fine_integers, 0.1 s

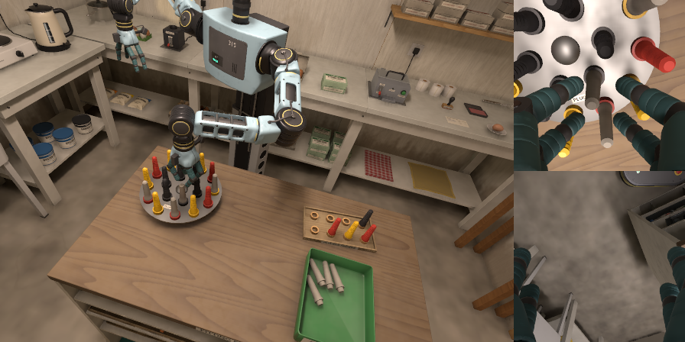R 310 -359 268, 0 0 -100, 0 100 0, 112, tips 19 -66 131, 19 66 131, -19 66 131, -19 -66 131. L 508 225 157, -1 0 -100, -15 99 0, 26, tips 19 21 131, 19 -21 131, -19 -21 131, -19 21 131. Base. Camera 892 738 829, -60 -39 -70, -64 76 13
30983,-35912,26752,0,-31402,-16,11170,1860,-6584,13116,1857,6569,13122,-1857,6569,13122,-1857,-6569,13122,50836,22450,15722,2290,-31269,-29,2592,1867,2117,13078,1857,-2094,13086,-1857,-2123,13079,-1857,2100,13101,0,0,0

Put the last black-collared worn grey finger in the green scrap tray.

31031,-35936,26713,2,-31405,-38,11170,1860,-6583,13116,1857,6567,13122,-1857,6567,13122,-1857,-6567,13122,53700,22380,16059,3933,-31179,-11,2642,1866,2055,13011,1857,-2131,13095,-1857,-2084,13040,-1857,2135,13110,3,-18,-4
